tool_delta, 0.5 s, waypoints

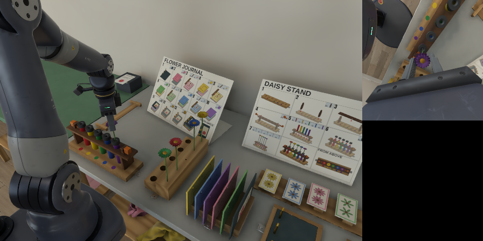R -259 512 672, -3 100 1, -30 -2 95, 37. Base. Camera 727, -1 60 80, 100 2 0

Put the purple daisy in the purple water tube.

R500500505500500500511 B500500500
